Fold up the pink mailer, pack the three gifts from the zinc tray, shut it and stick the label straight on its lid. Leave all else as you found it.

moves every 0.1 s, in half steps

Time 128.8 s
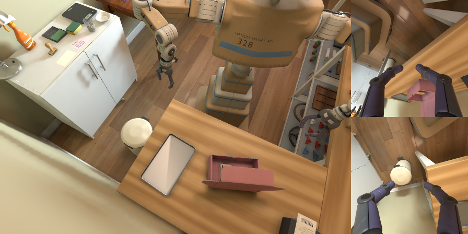C564 R480711409490599491567500426064t500459646i500540647e461629455 L658706333465593489534501406027t500522646i500478646e720627374

R449558558495536510500e500550556 L581522555505464492500
R463572555496540512500 L579522556505464492500
R475580552496542512500 L579522556505464492500
R481586552496544512500 L581524557505464492500
R485586551494544513500 L581522555505464492500
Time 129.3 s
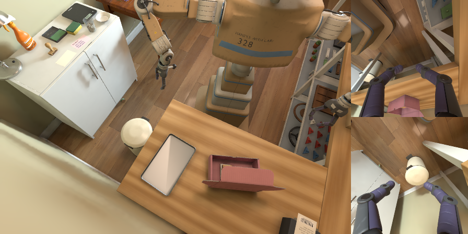C564 R472733423477597494534502406064t500459646i500540647e461639465 L680712348477596483564502423027t500522646i500478646e735632392

R489588549495542515500 L580520553506464493500
R490588548497542514500e497516441 L578520554506464493500
R497590542497542514500e500540427 L575522551505466492500
R501594538499542513500e511562417 L567518547505468492500
R508596533500540513500e523580419 L538510528504482494500
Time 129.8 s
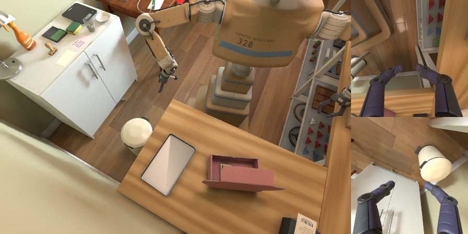C564 R470758434463593504494502400064t500459646i500540647e462647448 L700718361488598482585500447027t500522646i500478646e742638411

R513598529500540513500e536596435 L513502512
R518596525503538514500e546604453
R521596526505538513500 L500498500500500500500
R522598526504538516500 L500498500
R520596520504538516500
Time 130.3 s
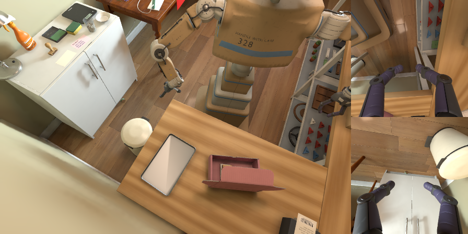C564 R474783440455587520462502407064t500459646i500540647e476674433 L701719361489598482585500447027t500522646i500478646e742638412

R517584517505534513500e573584490
R512566515504526509500e563566498
R506536511500514506500
R499510503499504503500
hold
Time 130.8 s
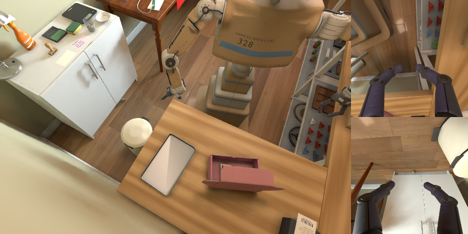C564 R477798443453583531444500417064t500459646i500540647e490689431 L701718361489598482585500447027t500522646i500478646e742639412

hold
hold
hold
R498498501
R496498501 L498496501
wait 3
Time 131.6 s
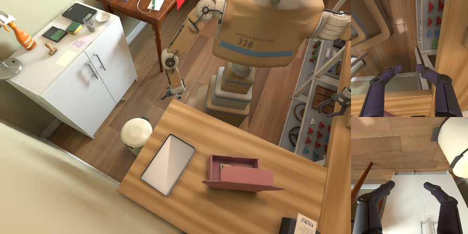C564 R476797443453583531445500417064t500459646i500540647e489688432 L701718361489598482585500447027t500522646i500478646e742639411

B500498500
B499492499
B498483497
B498474495
B497467494
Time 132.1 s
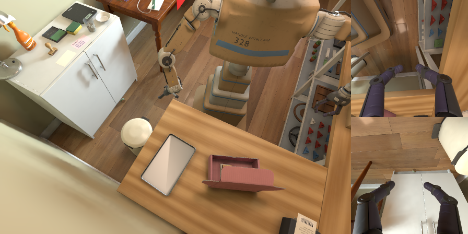C564 R470797446454583531444500417064t500459646i500540647e483688435 L694718362489598482584500446027t500522646i500478646e735638412

R498500501 B496459493
B496451492
B495445491
B494440490
B494437489
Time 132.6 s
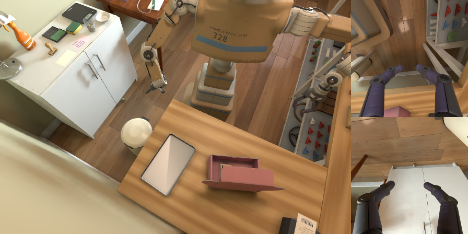C564 R443797459455583533441500419064t500459646i500540647e456688447 L664718367488598483583500444027t500522646i500478646e708638416

B494434489
B494430489
B494431489
B493431488
B493434488
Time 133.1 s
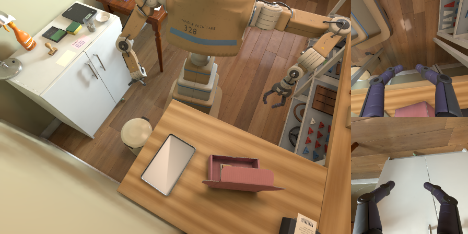C564 R408798477456583535438500422064t500459646i500540647e420688465 L625718376488598483580500440027t500522646i500478646e671639424

B494437489
B495440490
B495445491
B495451492
B496457493
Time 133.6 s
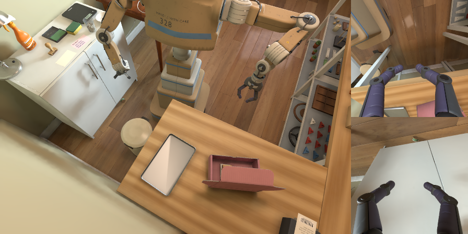C564 R379798494458583536435500424064t500459646i500540647e391688481 L592718386487598484578500437027t500522646i500478646e639639431

B497465494
B498473495
B498481497
B499489498
hold
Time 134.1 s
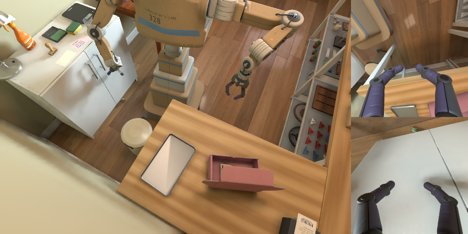C564 R367798502458583537434500425064t500459646i500540647e379688488 L578718390487598484577500436027t500522646i500478646e626639434

hold
hold
hold
hold
R497516493
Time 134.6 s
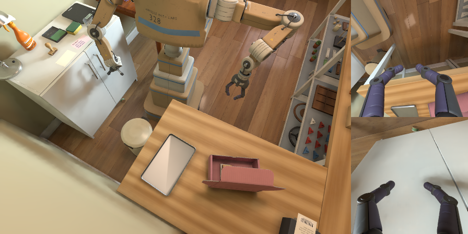C564 R367797502458583537434500425064t500459646i500540647e379688488 L578718390487598484577500436027t500522646i500478646e626639434

R496534482
R495540481
R496536482
R496520489
hold
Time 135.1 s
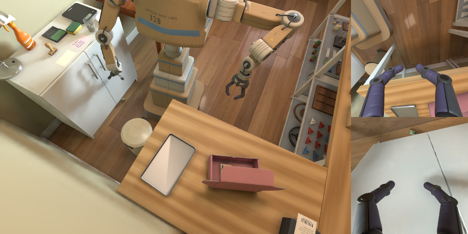C564 R366806498458583538434500425064t500459646i500540647e389695485 L578718389487598484577500436027t500522646i500478646e626639434

hold
hold
R501500502
R501502502 L499500503
R501508502e498510505 L499506503e499506496
